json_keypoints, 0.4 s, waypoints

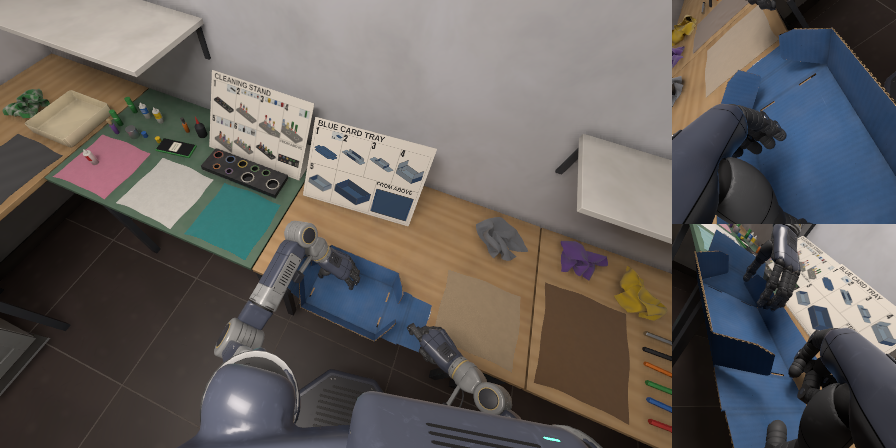R 311 -109 78, 29 31 -91, 62 66 42, 28, tips 16 17 107, 16 77 107, 6 43 74, -10 40 66, -21 39 60. L 437 148 73, -1 0 -100, 10 99 0, 85, tips 15 3 125, 21 -97 125, 4 -96 125, -13 -98 121, -28 -98 106. Base. Camera 97 121 1004, 50 7 -86, 21 -98 5
{"right": {"points": [276.9, -145.9, 187.2, 296.7, -124.6, 68.3, 326.2, -92.8, 88.6], "thumb": [15.7, 17.1, 106.8], "index": [16.2, 76.5, 107.4], "middle": [6.1, 43.4, 74.1], "ring": [-9.8, 40.1, 66.2], "little": [-21.3, 39.1, 59.9]}, "left": {"points": [437.5, 148.1, 192.9, 442.2, 199.9, 72.9, 431.4, 96.0, 73.0], "thumb": [14.7, 2.8, 124.5], "index": [20.9, -97.0, 125.5], "middle": [4.0, -96.4, 125.3], "ring": [-12.6, -97.8, 121.3], "little": [-27.8, -97.6, 105.8]}, "base": [0.0, 0.0, 0.000]}

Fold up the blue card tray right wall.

{"right": {"points": [264.2, -162.1, 112.8, 289.7, -138.1, -4.5, 320.5, -109.1, 18.0], "thumb": [15.5, 16.7, 106.7], "index": [16.1, 77.1, 107.5], "middle": [5.9, 43.4, 74.5], "ring": [-9.9, 40.1, 66.4], "little": [-21.1, 39.1, 60.2]}, "left": {"points": [440.6, 145.7, 144.9, 445.9, 197.6, 24.7, 435.2, 93.1, 25.1], "thumb": [14.7, 3.4, 124.6], "index": [20.9, -96.6, 125.1], "middle": [4.0, -97.4, 125.3], "ring": [-12.6, -98.0, 121.4], "little": [-27.9, -98.0, 106.1]}}
